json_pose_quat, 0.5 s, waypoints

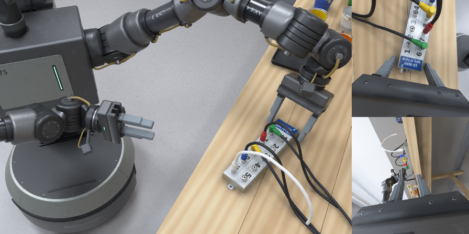R 427 284 811, 51 86 0, 0 0 -100, 34. L 520 606 822, 22 -37 -90, -86 -50 0, 75. Camera 966 197 1497, -62 18 -76, 28 96 0
{"right": {"position": [0.427, 0.284, 0.811], "rotation": [0.681, -0.683, 0.188, -0.187], "gripper": 0.034}, "left": {"position": [0.520, 0.606, 0.822], "rotation": [0.110, 0.846, -0.485, 0.191], "gripper": 0.075}}

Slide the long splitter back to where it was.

{"right": {"position": [0.426, 0.284, 0.811]}, "left": {"position": [0.481, 0.603, 0.876]}}
